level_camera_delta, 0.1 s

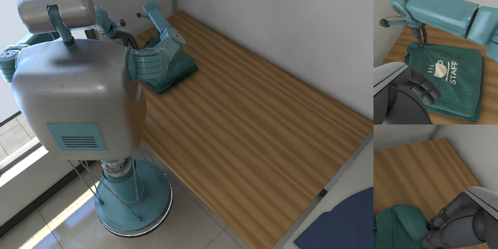R -196 1020 1350, -12 97 -20, 52 24 82, 0, tips 16 40 126, 22 53 126, 2 48 125. L -281 847 1027, 37 86 -36, -12 -34 -93, 50, tips 15 -14 124, 21 -79 125, 4 -79 125. Base. Camera 1888, -4 80 59, 100 6 0

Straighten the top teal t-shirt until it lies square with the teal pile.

R502501503501500499501t503540481i497474487m503490495 L500500500500500500501t500500500i500500500m500500500 B500500500
